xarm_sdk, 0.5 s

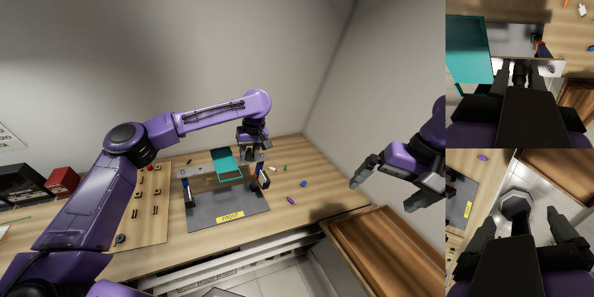R 407 -288 357, 0 0 -100, -34 -94 0, 94. L 552 23 257, 1 0 -100, 34 -94 0, 36. Base. Camera 131 19 684, 71 17 -69, 23 -97 0
right.set_servo_cartesian([406.9, -288.4, 356.8, 180.0, -0.2, -19.9])
right.set_gripper_position(850)
left.set_servo_cartesian([552.1, 22.7, 257.4, 180.0, -0.3, 20.2])
left.set_gripper_position(322)
base.move(0.0, 0.0, 0.0)

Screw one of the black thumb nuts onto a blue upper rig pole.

right.set_servo_cartesian([406.6, -288.2, 357.1, 180.0, -0.2, -19.9])
left.set_servo_cartesian([548.1, 33.1, 315.1, 180.0, -0.2, 20.2])
